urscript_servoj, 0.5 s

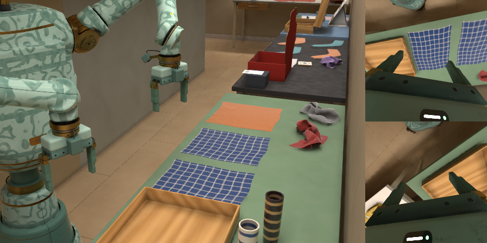R joints 101 22 -108 101 -112 87 -128, 437 -67 1002, 0 0 -100, 0 100 0, 110. L joints -25 132 17 121 133 -67 59, 389 326 1082, 0 0 -100, 0 100 0, 110. Torso joints 386. Base. Camera 1258 -521 1512, -64 67 -38, 72 69 0
servoj([1.7671, 0.3788, -1.8870, 1.7588, -1.9626, 1.5251, -2.2318]) # right
rq_move(0) # right
servoj([-0.4442, 2.3049, 0.2962, 2.1033, 2.3168, -1.1614, 1.0289]) # left
rq_move(0) # left
set_torso([0.386])
set_base([0.000, 0.000, 0.0000])

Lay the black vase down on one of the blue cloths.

servoj([1.7647, 0.3650, -1.8874, 1.7414, -1.9594, 1.5280, -2.2371]) # right
servoj([-0.4504, 2.2974, 0.2947, 2.0922, 2.3178, -1.1641, 1.0167]) # left
set_base([0.008, 0.015, 0.0348])
